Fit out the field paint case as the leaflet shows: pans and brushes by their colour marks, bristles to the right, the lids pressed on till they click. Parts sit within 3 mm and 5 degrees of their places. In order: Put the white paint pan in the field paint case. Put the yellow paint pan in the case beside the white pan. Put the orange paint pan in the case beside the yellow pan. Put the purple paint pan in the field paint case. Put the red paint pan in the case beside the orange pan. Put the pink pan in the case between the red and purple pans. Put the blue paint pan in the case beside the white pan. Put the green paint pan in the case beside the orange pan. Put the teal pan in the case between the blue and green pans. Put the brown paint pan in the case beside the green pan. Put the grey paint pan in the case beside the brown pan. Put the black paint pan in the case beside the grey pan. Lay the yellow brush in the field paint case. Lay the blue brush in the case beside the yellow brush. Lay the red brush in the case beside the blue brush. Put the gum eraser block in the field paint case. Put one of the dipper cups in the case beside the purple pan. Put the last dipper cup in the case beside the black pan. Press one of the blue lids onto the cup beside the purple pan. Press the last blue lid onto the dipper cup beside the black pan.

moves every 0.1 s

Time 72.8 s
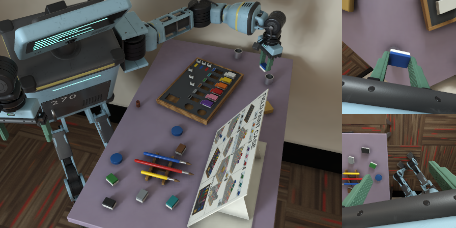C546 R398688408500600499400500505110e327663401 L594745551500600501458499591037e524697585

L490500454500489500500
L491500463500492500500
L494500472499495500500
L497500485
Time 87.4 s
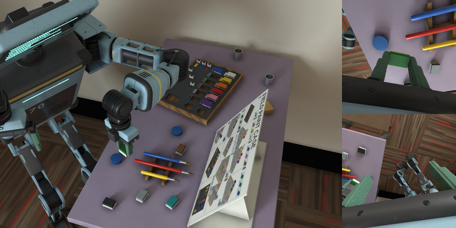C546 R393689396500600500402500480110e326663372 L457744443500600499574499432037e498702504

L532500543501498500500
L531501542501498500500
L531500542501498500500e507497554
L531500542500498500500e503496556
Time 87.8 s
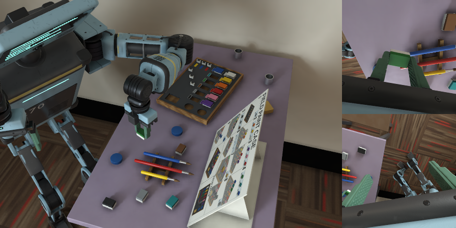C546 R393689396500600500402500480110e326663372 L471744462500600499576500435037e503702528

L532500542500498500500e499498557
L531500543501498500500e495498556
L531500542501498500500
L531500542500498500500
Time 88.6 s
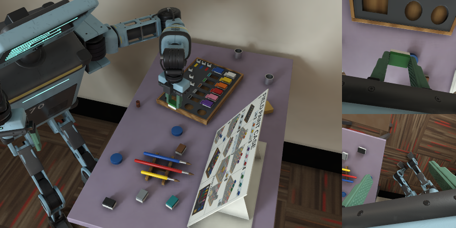C546 R393689396500600500402500480110e326663372 L499745499500600500579500439037e493700574

L531500542500498500500
L531500542500498500500
L532500543500498500500
L532500542500498499500
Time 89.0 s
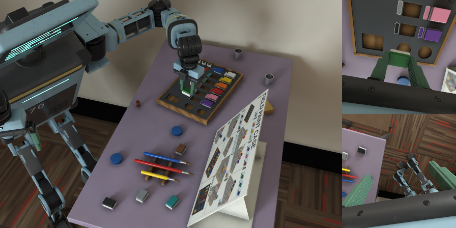C546 R393689396500600500402500480110e326663372 L513745518499600499581500441037e483698588

L532500542500498499500
L532500542501498500500e487499514
L532501542501497500500e489501511
L531504541e491501509
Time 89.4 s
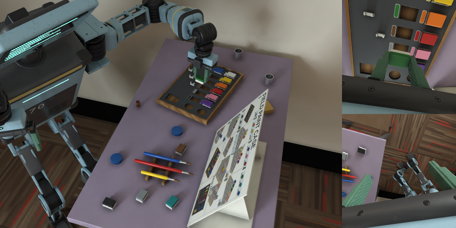C546 R393689396500600500402500480110e326663372 L527745536500600500583500444037e477697594

L530510540500498500500
L527516536500498500500
L518523524
L508525511500499499500
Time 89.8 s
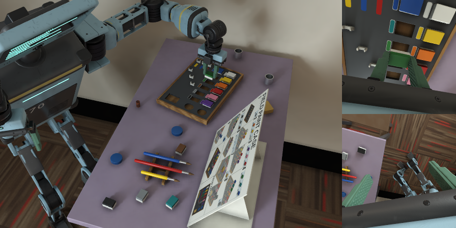C546 R393689396500600500402500480110e326663372 L537753550499600500584501446037e475697596

L503516503
hold
hold
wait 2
L500500500501500500500
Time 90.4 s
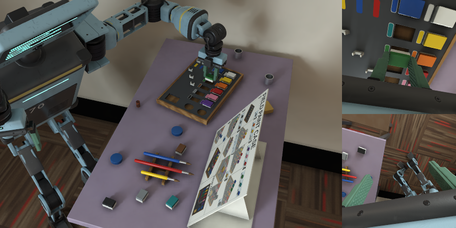C546 R393689396500600500402500480110e326663372 L537756550500600500584500446037e475697596

L500501500506500500500
L500502500510500500500
L500502500512500499500
L499502500512500499500
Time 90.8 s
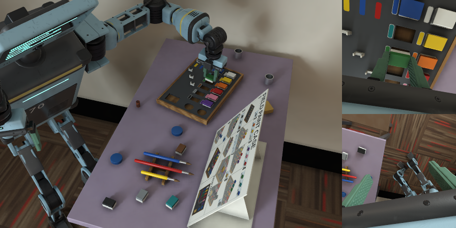C546 R393689396500600500402500480110e326663372 L537756550501599512584506447037e478697593

L499504500508500500500
L500505500
L500506501
L500505500
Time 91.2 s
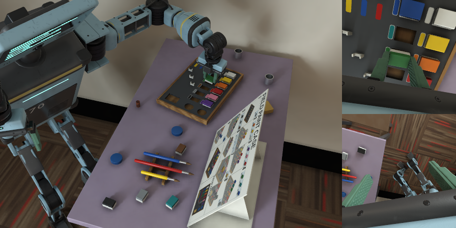C546 R393689396500600500402500480110e326663372 L537759550501598519584510447037e479698592

hold
L501501498
L501501496
L501501497496500500500
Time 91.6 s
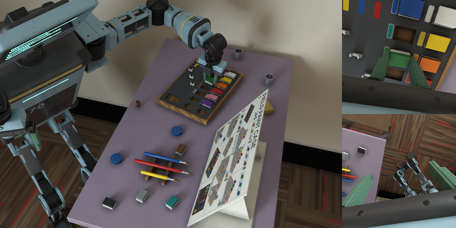C546 R393689396500600500402500480110e326663372 L537759549501598519584510447037e480698591

L500502499492500500500
L500504499490500499500
L500505500491500499500
L500507500491500500500
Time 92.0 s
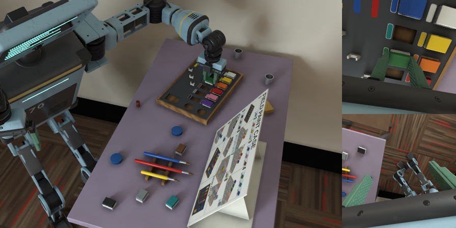C546 R393689396500600500402500480110e326663372 L537761550501600507584503447037e477697594

L500503500493500500500
hold
L500500499
hold
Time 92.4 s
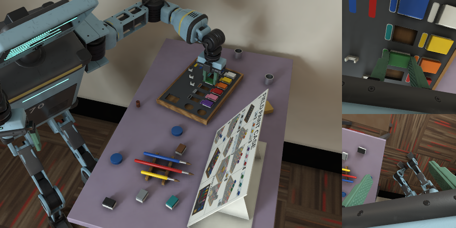C546 R393689396500600500402500480110e326663372 L537762550501600501584499446037e475697596

L500500499500500500510
L500500499500500500506
hold
hold
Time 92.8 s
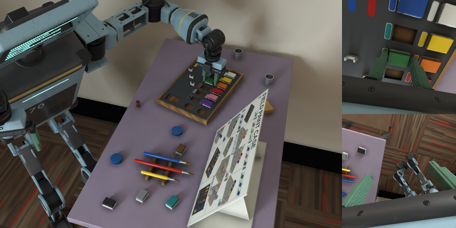C546 R393689396500600500402500480110e326663372 L537762549501600501584499446043e475697596

hold
hold
L500486500
L499472498500501500510
L496466486500507500500e503504498
